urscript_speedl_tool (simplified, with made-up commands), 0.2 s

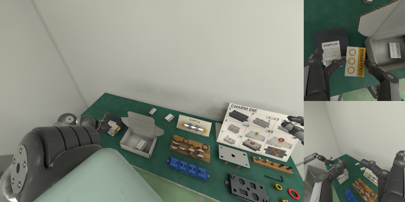R 395 263 197, -54 7 84, 84 11 53, 32, tips 0 -26 145, 23 101 131, 0 24 146, -23 101 131. L -269 681 462, 29 86 42, 82 0 -58, 44, tips 0 35 145, 23 -82 144, 0 -28 146, -23 -82 144. Base. Camera 1655, 0 67 74, 100 0 0

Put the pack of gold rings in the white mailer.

right: speedl(in_tool([-0.001, 0.005, -0.003, 0.00, 0.00, 0.00]), a=5)
right: rq_move(188)
right: set_thumb([0.000, 0.000, 0.000])
right: set_index([0.000, 0.000, 0.000])
right: set_middle([0.000, 0.000, 0.000])
right: set_ring([0.000, 0.000, 0.000])
left: speedl(in_tool([0.051, 0.275, 0.032, 0.02, -0.01, -0.12]), a=5)
left: rq_move(194)
left: set_thumb([0.000, 0.000, 0.000])
left: set_index([0.000, 0.000, 0.000])
left: set_middle([0.000, 0.000, 0.000])
left: set_ring([0.000, 0.000, 0.000])
set_base([0.000, 0.000, 0.00])
